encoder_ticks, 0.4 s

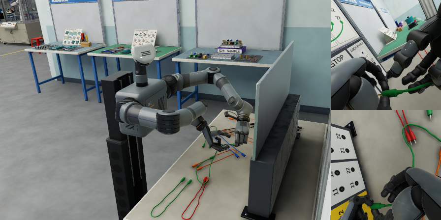R joints 90 41 -84 119 -137 82 67, 508 37 163, 90 39 -17, 1 -42 -91, 36, tips 17 20 124, 26 73 124, 6 73 125, -13 40 67. L joints 74 68 -76 107 130 -30 -40, 562 41 139, 0 -36 -93, -32 88 -34, 0, tips 16 -34 107, 25 -56 108, 6 -45 63, -14 -43 56. Torso joints 659. Base. Camera 919 -1281 921, -46 80 -39, 88 47 -6
3067,2515,1092,3403,494,2986,2814,36,17,20,124,26,73,124,6,73,125,-13,40,67,2891,2823,1178,3269,3528,1701,1590,0,16,-34,107,25,-56,108,6,-45,63,-14,-43,56,659,0,0,2048

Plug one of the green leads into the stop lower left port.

3062,2465,1064,3345,442,2997,2856,25,17,25,124,26,69,124,6,68,125,-13,40,66,2897,2820,1169,3266,3534,1707,1585,0,19,-42,104,24,-48,104,6,-45,63,-13,-43,56,662,0,0,2048
